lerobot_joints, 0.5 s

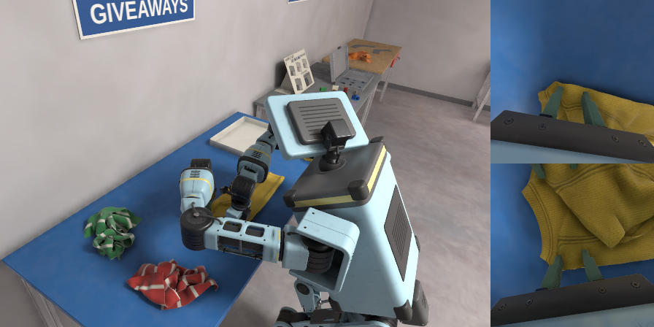R joints 134 -6 -103 96 93 -77 101, 408 111 820, 11 0 -99, 0 -100 0, 36. L joints 120 23 -88 84 92 -93 -118, 551 102 820, -10 0 -99, 1 -100 0, 36. Torso joints 311. Base. Camera 3 872 1694, 38 -74 -56, -86 -50 8
{"right_j1.pos": 134.1, "right_j2.pos": -6.0, "right_j3.pos": -102.7, "right_j4.pos": 95.6, "right_j5.pos": 93.2, "right_j6.pos": -76.5, "right_j7.pos": 100.5, "right_grip.pos": 33, "left_j1.pos": 120.1, "left_j2.pos": 23.2, "left_j3.pos": -88.3, "left_j4.pos": 84.2, "left_j5.pos": 92.2, "left_j6.pos": -93.2, "left_j7.pos": -118.4, "left_grip.pos": 32, "t1.pos": 310.7, "forward.pos": 0.0, "left.pos": 0.0, "turn_left.pos": 0.0}

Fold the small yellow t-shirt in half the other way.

{"right_j1.pos": 133.4, "right_j2.pos": -6.1, "right_j3.pos": -103.3, "right_j4.pos": 95.3, "right_j5.pos": 92.5, "right_j6.pos": -76.1, "right_j7.pos": 100.4, "right_grip.pos": 33, "left_j1.pos": 119.7, "left_j2.pos": 23.2, "left_j3.pos": -88.4, "left_j4.pos": 84.2, "left_j5.pos": 91.8, "left_j6.pos": -92.8, "left_j7.pos": -118.4, "left_grip.pos": 32, "t1.pos": 310.6, "forward.pos": 0.0, "left.pos": -0.2, "turn_left.pos": 0.0}
